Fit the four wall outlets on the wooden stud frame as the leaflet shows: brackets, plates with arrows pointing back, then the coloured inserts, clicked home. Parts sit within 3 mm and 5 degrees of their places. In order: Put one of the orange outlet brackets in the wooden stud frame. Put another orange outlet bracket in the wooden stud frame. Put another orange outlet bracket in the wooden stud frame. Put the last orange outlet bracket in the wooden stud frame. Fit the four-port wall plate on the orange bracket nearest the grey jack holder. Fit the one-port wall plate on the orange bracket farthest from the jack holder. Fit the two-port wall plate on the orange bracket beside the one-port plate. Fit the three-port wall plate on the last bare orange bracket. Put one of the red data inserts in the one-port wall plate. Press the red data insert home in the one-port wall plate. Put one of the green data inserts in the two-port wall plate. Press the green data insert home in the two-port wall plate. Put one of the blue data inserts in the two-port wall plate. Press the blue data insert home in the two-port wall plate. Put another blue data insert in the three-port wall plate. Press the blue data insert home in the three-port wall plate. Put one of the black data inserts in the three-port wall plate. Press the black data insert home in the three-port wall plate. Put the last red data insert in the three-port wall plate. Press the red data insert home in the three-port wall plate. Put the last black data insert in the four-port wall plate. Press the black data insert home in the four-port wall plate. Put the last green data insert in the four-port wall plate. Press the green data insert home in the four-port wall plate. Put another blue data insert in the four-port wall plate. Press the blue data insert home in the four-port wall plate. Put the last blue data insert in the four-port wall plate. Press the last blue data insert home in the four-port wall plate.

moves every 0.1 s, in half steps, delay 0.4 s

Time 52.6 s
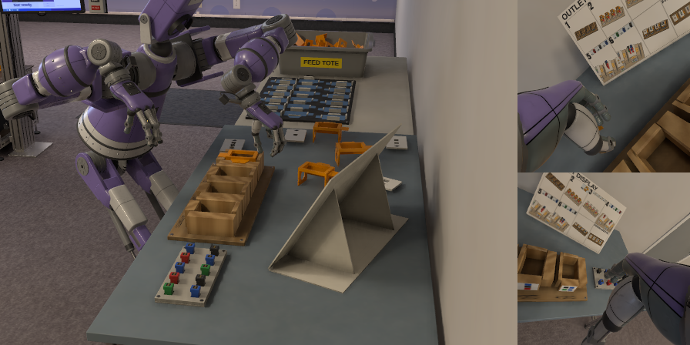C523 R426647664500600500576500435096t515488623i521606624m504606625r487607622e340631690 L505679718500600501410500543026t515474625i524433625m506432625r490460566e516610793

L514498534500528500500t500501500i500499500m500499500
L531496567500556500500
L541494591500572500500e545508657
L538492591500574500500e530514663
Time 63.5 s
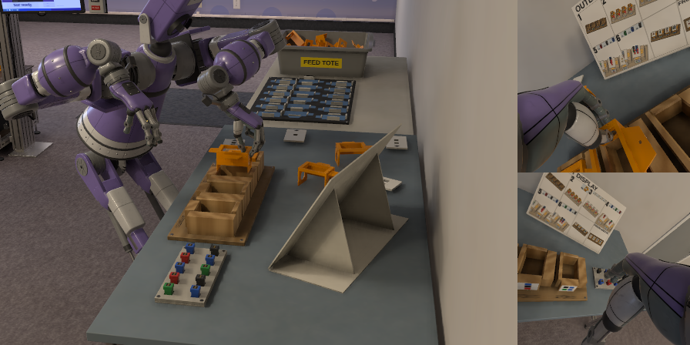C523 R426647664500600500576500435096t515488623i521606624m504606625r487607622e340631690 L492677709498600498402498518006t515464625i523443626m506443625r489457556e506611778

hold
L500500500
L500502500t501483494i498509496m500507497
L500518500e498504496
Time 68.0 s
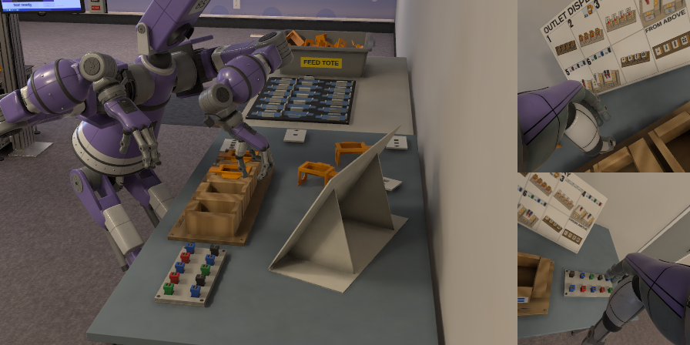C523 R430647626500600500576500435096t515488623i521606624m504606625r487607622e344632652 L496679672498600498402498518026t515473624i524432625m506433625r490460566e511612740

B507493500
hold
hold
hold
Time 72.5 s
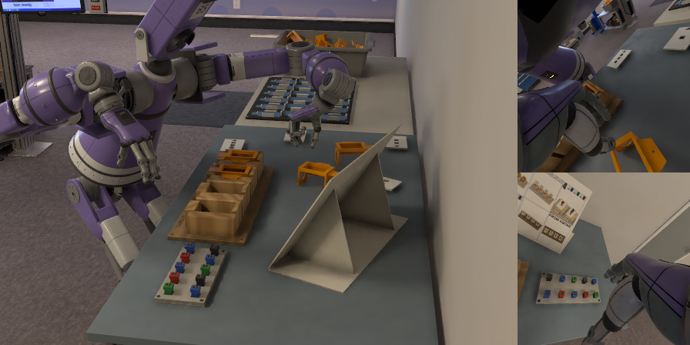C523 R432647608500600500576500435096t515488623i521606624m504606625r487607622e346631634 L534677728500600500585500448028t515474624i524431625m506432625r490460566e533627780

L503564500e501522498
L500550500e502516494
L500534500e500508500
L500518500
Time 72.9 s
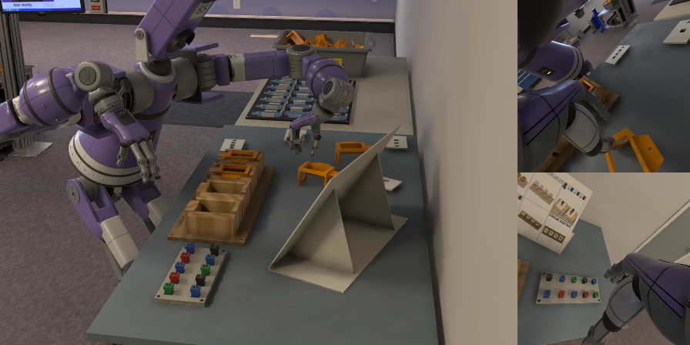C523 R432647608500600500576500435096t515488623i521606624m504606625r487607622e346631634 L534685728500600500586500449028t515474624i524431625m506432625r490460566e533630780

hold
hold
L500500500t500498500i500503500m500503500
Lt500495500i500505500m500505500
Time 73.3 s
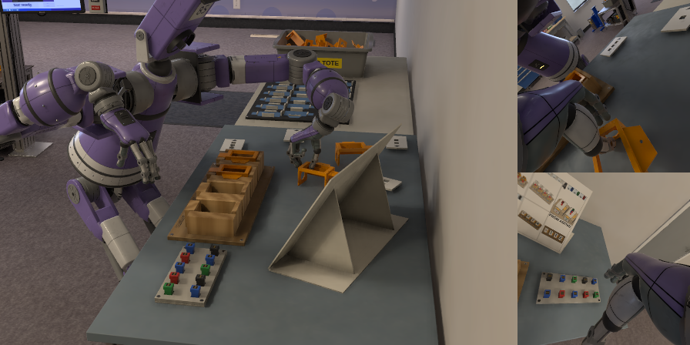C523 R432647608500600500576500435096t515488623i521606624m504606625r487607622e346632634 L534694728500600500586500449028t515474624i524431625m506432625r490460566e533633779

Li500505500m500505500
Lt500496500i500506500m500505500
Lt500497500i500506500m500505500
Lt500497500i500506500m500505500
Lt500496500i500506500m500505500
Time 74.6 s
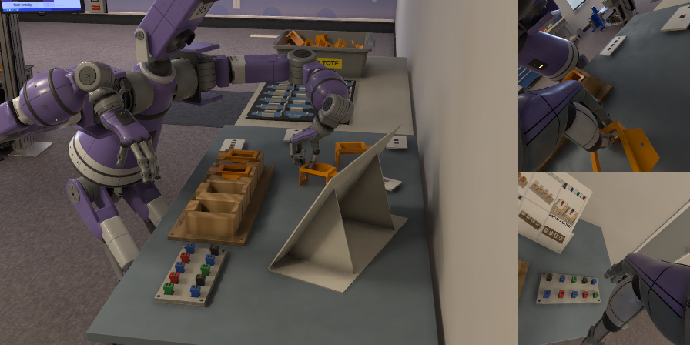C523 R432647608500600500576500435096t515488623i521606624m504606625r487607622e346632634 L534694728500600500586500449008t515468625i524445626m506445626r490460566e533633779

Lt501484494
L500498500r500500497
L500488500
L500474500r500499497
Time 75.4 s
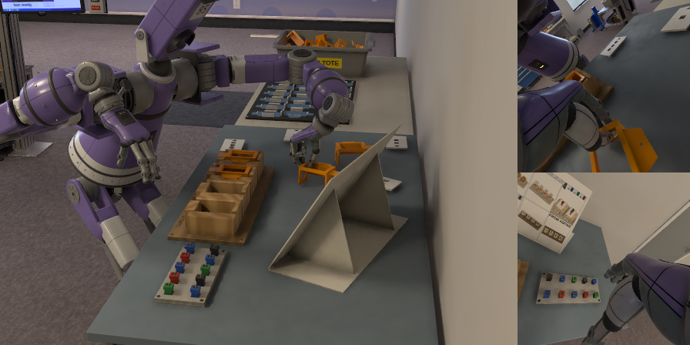C523 R432647608500600500576500435096t515488623i521606624m504606625r487607622e346632634 L534693728500600500586500449006t515466624i524445626m506444625r490460559e533633779

hold
Lt502483494r500499499
L500494500
L500466500
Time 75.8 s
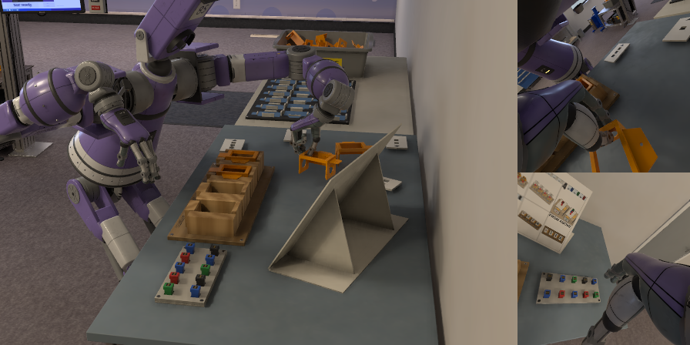C523 R432647608500600500576500435096t515488623i521606624m504606625r487607622e346632634 L534684728500600500586500449006t515466624i524445626m506444625r490458557e533630780

Re499500502 L500434497500498500500e496462499
L493416489500486500500e494448498
L486420479500474500500e493452499
L478440467500458500500e494470501
L472466461500448500500e497484500
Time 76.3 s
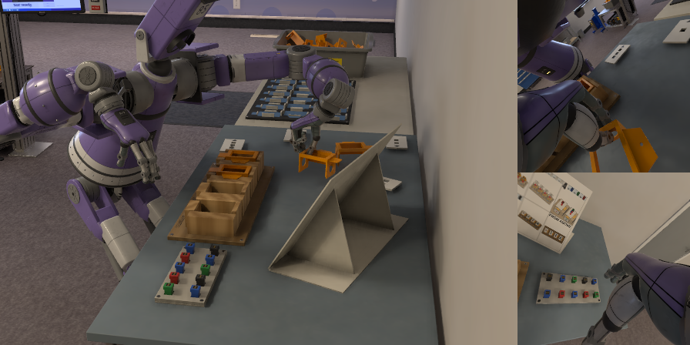C523 R432647608500600500576500435096t515488623i521606624m504606625r487607622e346632634 L534682728500600500586500449006t515466624i524445626m506444625r490457556e533630780

L471484457500440500500e497494510
L471494457500440500500e500504510
L469498455499440502500
L469500455499440502500
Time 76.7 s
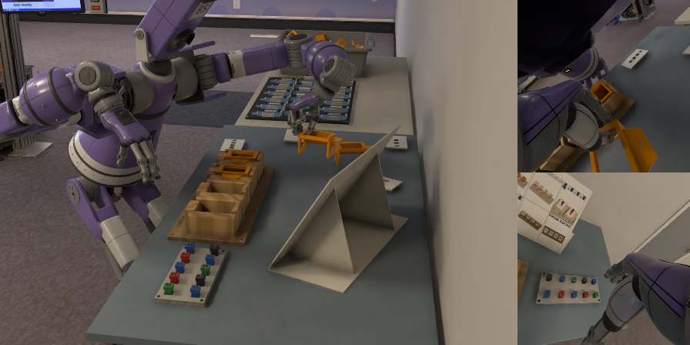C523 R432647608500600500576500435096t515488623i521606624m504606625r487607622e346631634 L531667724500600500593500464006t515466624i524445626m506444625r490457556e532621780

L469500455497440500500
L471500457498440499500
L469502455500438500500e494490521
L469500455499440502500
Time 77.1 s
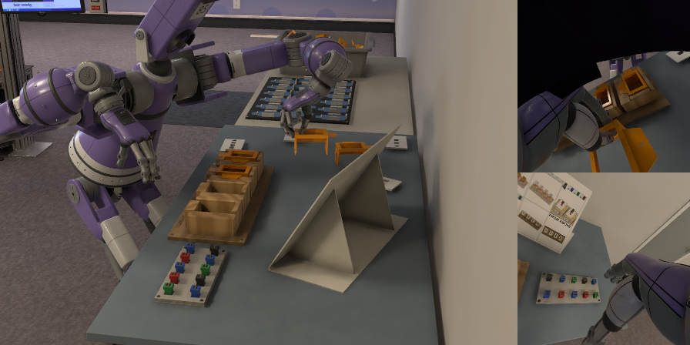C523 R432647608500600500576500435096t515488623i521606624m504606625r487607622e346632634 L525665715500600501600500505006t515466624i524445626m506444625r490457556e532621782

L469500455497442500500
L469500455498440499500
L469502455498440499500
L469502455497440500500e493472499
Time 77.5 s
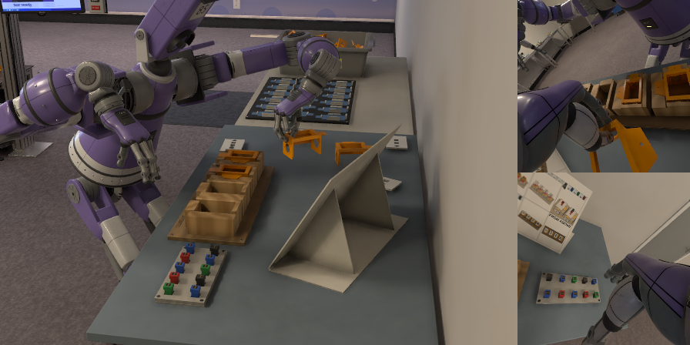C523 R432647608500600500576500435096t515488623i521606624m504606625r487607622e346632634 L519664706500600501589499546006t515466624i524445626m506444625r490457556e531620785

L469502455497440500500e493470492
L471500457500440500500e499484482
L469500455500440500500e503492470
L470500454497440500500e502486461
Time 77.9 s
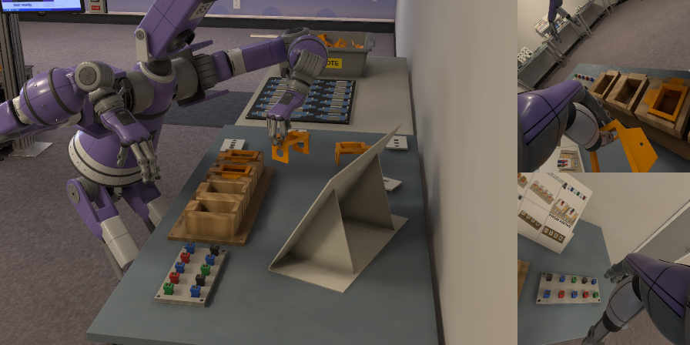C523 R432647608500600500576500435096t515488623i521606624m504606625r487607622e346631634 L513664697500600501563499578006t515466624i524445626m506444625r490457556e530617787

L469498455497440500500e498474450
L469500455499440502500e500480439
L469500455499440502500m500507497e496476428
L469500455499440502500e490472419
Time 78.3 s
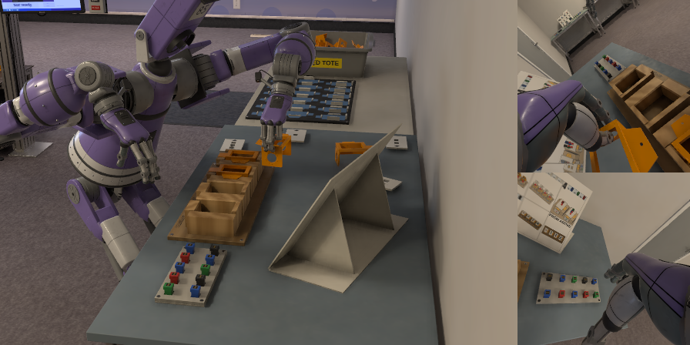C523 R432647608500600500576500435096t515488623i521606624m504606625r487607622e346632634 L507665688500600501525499597006t515466624i524445626m506444625r490457556e530613783

L467498454498440499500e482464410
L469500455500440500500e474466403
L469500455499438502500e465468399
L469500455499440502500e458470401
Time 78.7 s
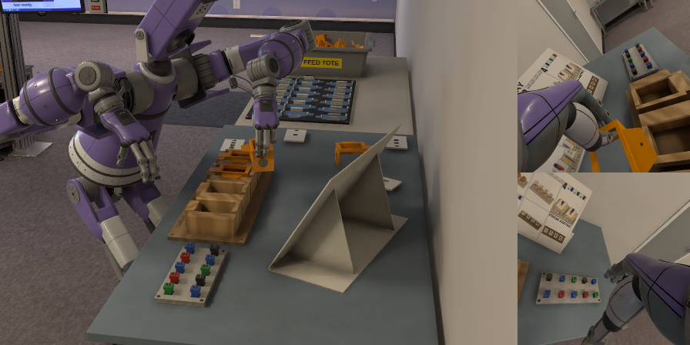C523 R432647608500600500576500435096t515488623i521606624m504606625r487607622e346632634 L500665679499600500483500599006t515466624i524445626m506444625r490457556e529609771

L469500455499440502500e450472402
L471500457499442502500e447484405
L471500457500442500500e453510405
L469502455500440500500e449516406
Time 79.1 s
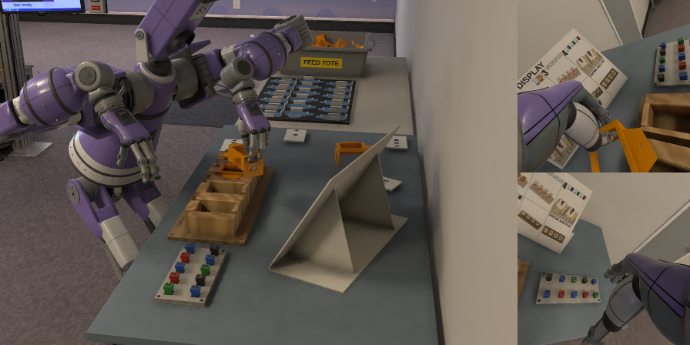C523 R432647608500600500576500435096t515488623i521606624m504606625r487607622e346632634 L494665670498600499444500583006t515466624i524445626m507444625r490457556e524602752

L469510455499440502500
L471520459499446502500
L479542471500462500500e468546440
L490554484500480500500e495568458
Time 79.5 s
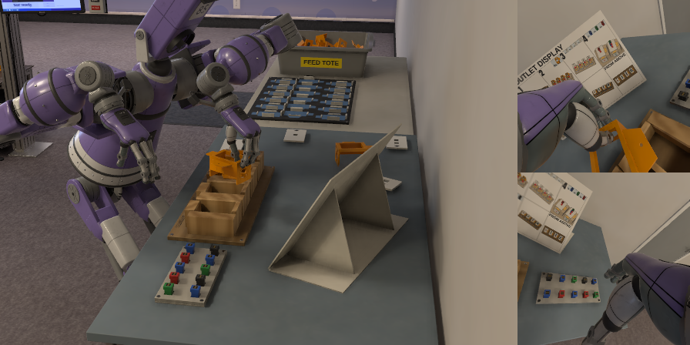C523 R432647608500600500576500435096t515488623i521606624m504606625r487607622e346632634 L488664661498600498415500553006t515466624i524445626m507444625r490457556e514599732

L497542495500492500500e508552481
hold
Lt503483494i498509496
hold
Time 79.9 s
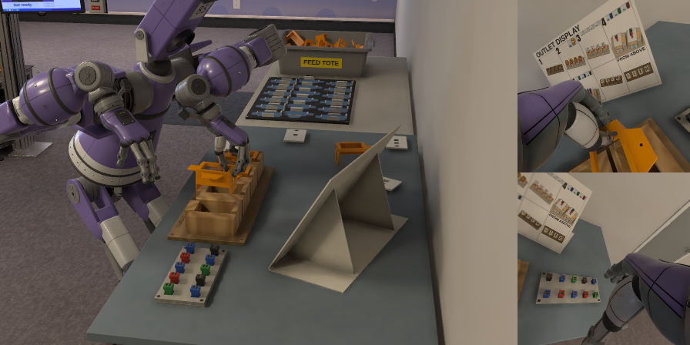C523 R431647608500600500576500435096t515488623i521606624m504606625r487607622e346632634 L482669653499600497402499519006t515466624i524445626m507444625r490457556e504605716

L503502500
L503508500501498498500
L501518498505496497500e495524486
L501524498e500534487
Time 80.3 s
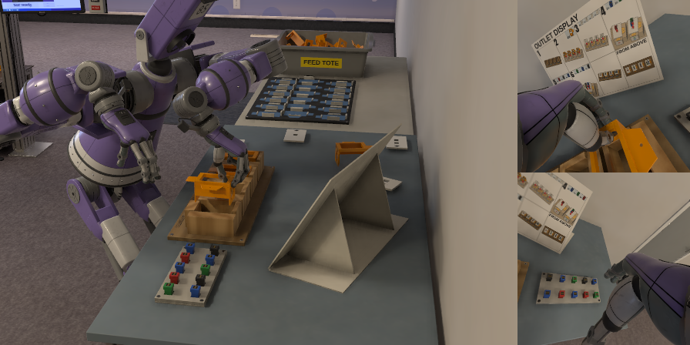C523 R432647608500600500576500435096t515488623i521606624m504606625r487607622e346631634 L482674652499600497401499515006t515466624i524445626m507444625r490457556e505611714

L500528500e503536490
L500528500e503532492
L497524500e504526495
L497516500e502520497
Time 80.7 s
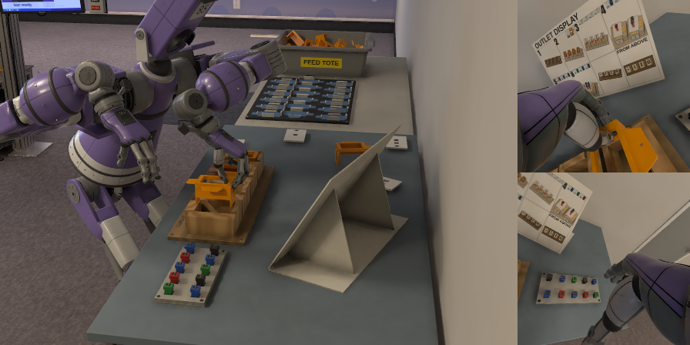C523 R432647608500600500576500435096t515488623i521606624m504606625r487607622e346631634 L482676652500600498401500514006t516466624i524445625m507444625r490457556e504613713

Le501510498
hold
hold
L500518500e504520498
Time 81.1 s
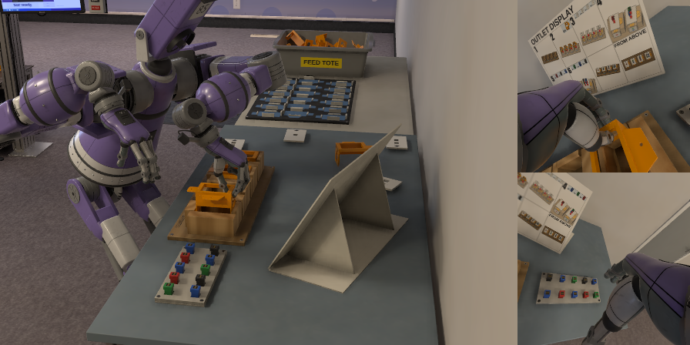C523 R432647608500600500576500435096t515488623i521606624m504606625r487607622e346631634 L482681652500600499401500514006t516466624i524445625m507444625r490457556e505620711

L500536500e504540495
L500538500e507546498
L500526500t502487496i498507498m499506498e502536497
Lt501496499i499502499m500502499
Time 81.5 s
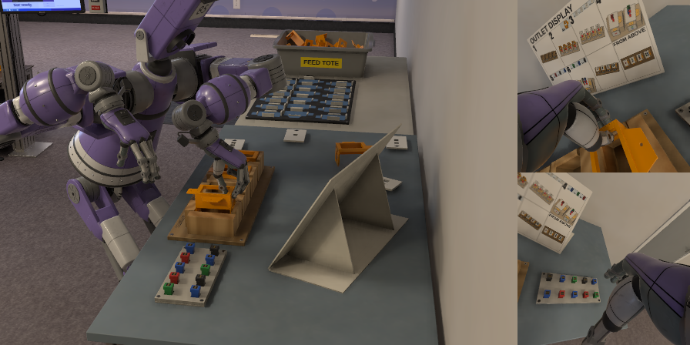C523 R432647608500600500576500435096t515488623i521606624m504606625r487607622e346632634 L482682652500600499401500514006t516466624i524445625m507444625r490457556e506621711

L500504500t500501500i500499500m500499500
Lt500501500
Lt500501500i500498500m500498500
Lt500501500i500497500m500497500
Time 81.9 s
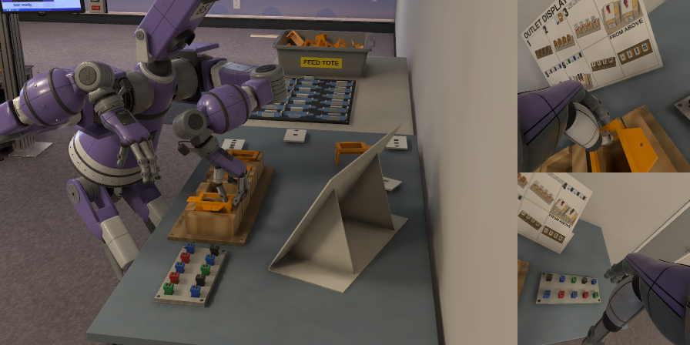C523 R432647608500600500576500435096t515488623i521606624m504606625r487607622e346632634 L482688652500600499401500514006t516466624i524445625m507444625r490457556e506629710

Lt500505500i500491500m500491500r500501502
L500502500t500508500i501487500m500487500r500501505
Lt500505500i500486500m500487500r500501505
Lt500501500i500489500m499491500r500501506
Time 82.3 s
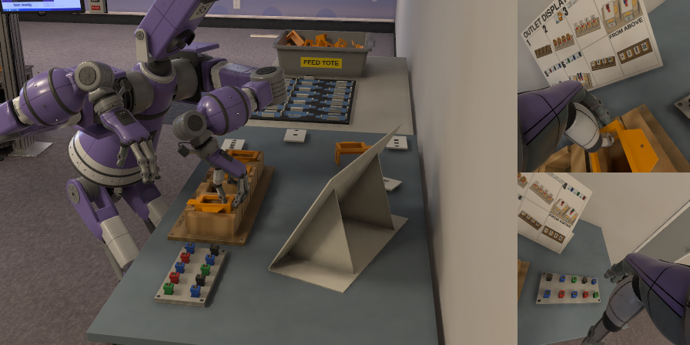C523 R432647608500600500576500435096t515488623i521606624m504606625r487607622e346632634 L482688652500600499401501514010t515468624i524444625m507443625r490457556e507629710

Li500498501m499496501r500501505
Li500503501m500503501r500501504
Li500505500
Lm500504500
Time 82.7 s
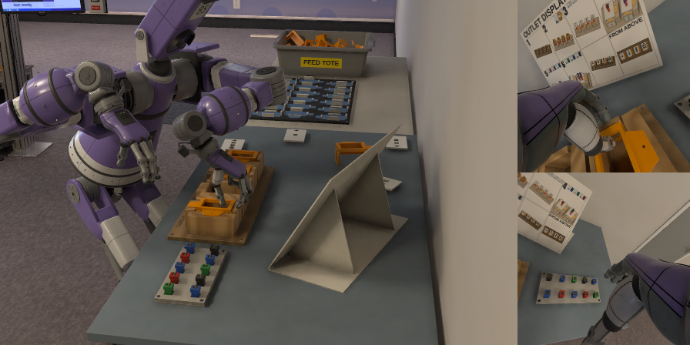C523 R432647608500600500576500435096t515488623i521606624m504606625r487607622e346632634 L482689652500600499401500514028t515475624i524432625m507432625r490458560e507629710

Lr500500501
L500498500
L500488500
L500476500
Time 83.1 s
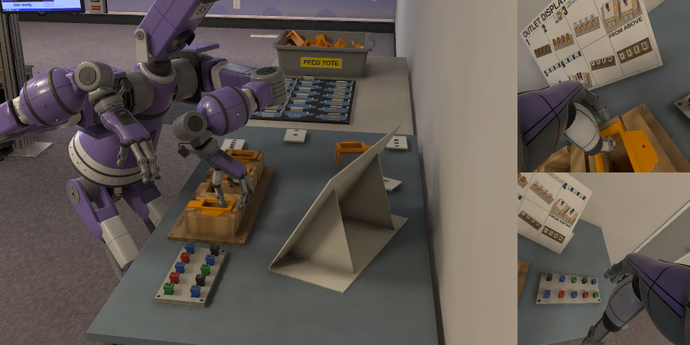C523 R432647608500600500576500435096t515488623i521606624m504606625r487607622e346632634 L482689652500600499401500514028t515474624i524431626m506431626r490460565e507629710

L500456500
L500444500
L500458500
hold
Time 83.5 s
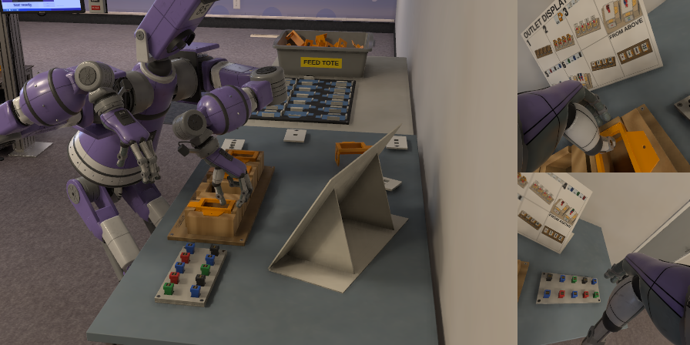C523 R432647608500600500576500435096t515488623i521606624m504606625r487607622e346632634 L482687652500600499401500514026t515474624i524433625m506432626r490460566e507629710

hold
hold
L529498538500528500500t500501500i500499500m500499500e543462552
L556496577500556500500e587450609
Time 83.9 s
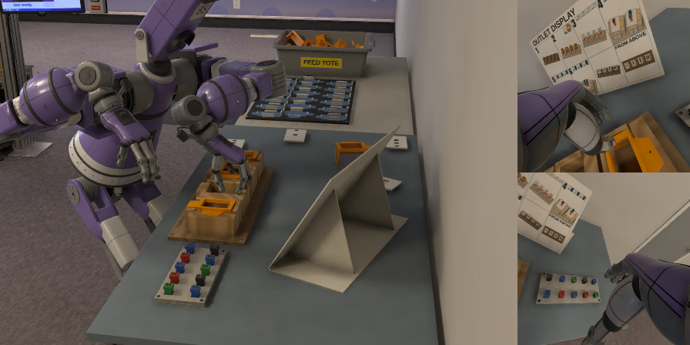C523 R432647608500600500576500435096t515488623i521606624m504606625r487607622e346632634 L482679652500600499401500514026t515474624i524433625m506432626r490460566e507625711

L573492601500570500500
L572494602502572501500
L569494597502572501500
L566494597500572500500
L569494600500572500500
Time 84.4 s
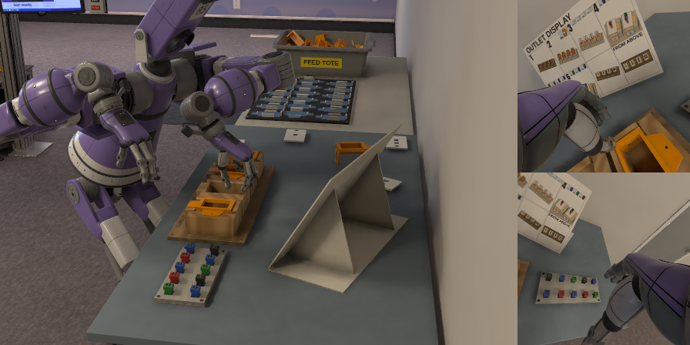C523 R431647608500600500576500435096t515488623i521606624m504606625r487607622e346632634 L487678659501600499405501532027t515474624i524432625m506432626r490460566e515619721

L571494601502572501500
L570494596502570501500
L566494590502566501500
L566494590500566500500
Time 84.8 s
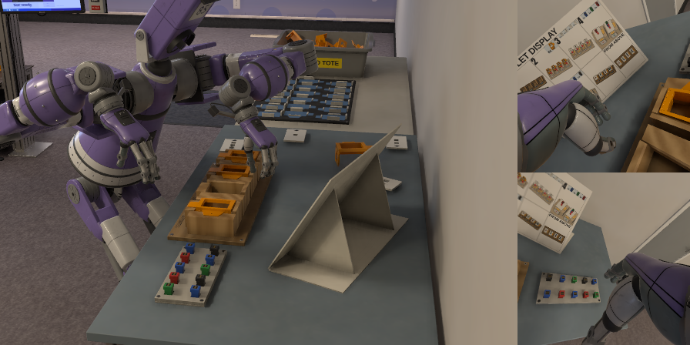C523 R432647608500600500576500435096t515488623i521606624m504606625r487607622e346632634 L501677679500600499433501574028t515475624i524432625m506431626r490460566e532620757

L565496589500566500500
L566496590502566501500
L566496590502568501500
L570494593502570501500
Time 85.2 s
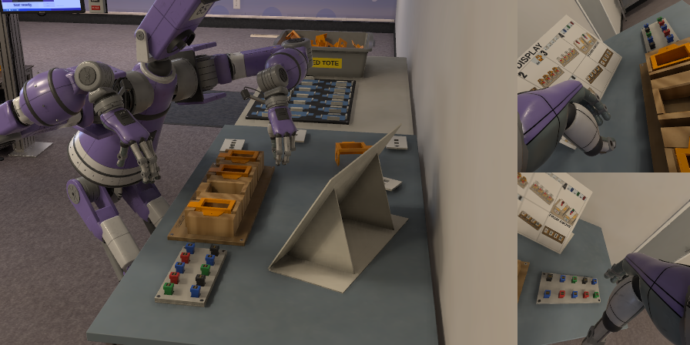C523 R432647608500600500576500435096t515488623i521606624m504606625r487607622e346632634 L515676699500600500476500597028t515475624i524432625m506431626r490460566e529627795

L570494596502572501500e494500511
L570494598503574500500e505496497
L569494600503574500500e512494484
L569494597503574500500e519496472
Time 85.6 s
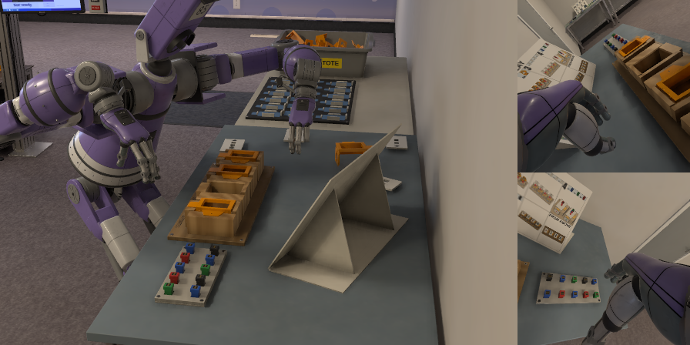C523 R432647608500600500576500435096t515488623i521606624m504606625r487607622e346632634 L528675717500600499522501597028t515475624i524432625m506431626r490460566e521632812

L569494597503574500500e524490463
L565496592504570501500e525488459
L560494583504564501500e525488459
Re500502500 L553496575506558499500e521478458
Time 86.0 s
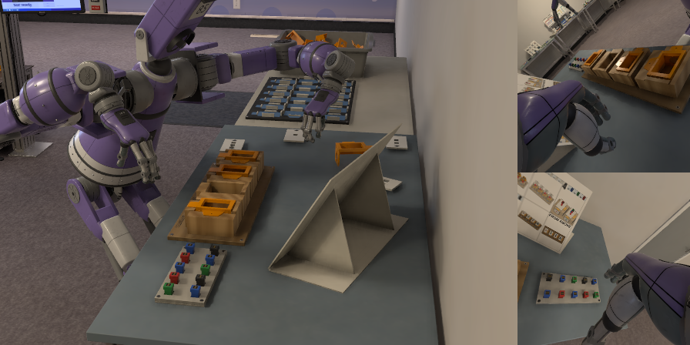C523 R432647608500600500576500435096t515488623i521606624m504606625r487607622e346631634 L542674737500600499566501575028t515475624i524432625m506431626r490460566e521632813

L545510563504550498500e516474464
L536526551504540498500e511474470
L524526534504526501500e507486478
L512512514e501494488
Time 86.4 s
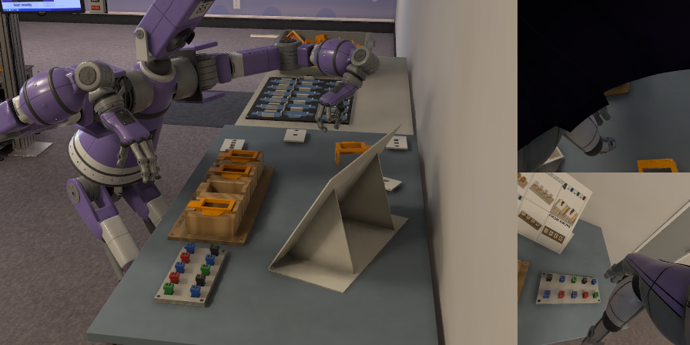C523 R432647608500600500576500435096t515488623i521606624m504606625r487607622e346631634 L556673755500600498593501536028t515475624i524432625m506431626r490460566e525630806

hold
hold
L499530502501500498500
L500562503501502498500
